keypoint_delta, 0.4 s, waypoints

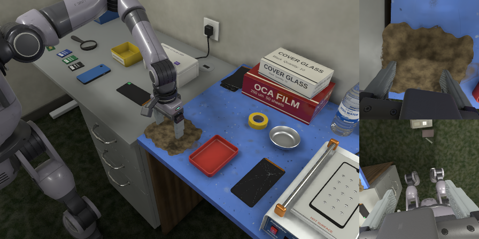R -339 276 219, 0 100 0, -71 0 -71, 94. L -64 644 628, 1 100 -1, 70 -1 -72, 84. Camera 667, -3 70 71, 100 5 0

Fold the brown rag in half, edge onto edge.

R500500500 L446481555533462468572512428
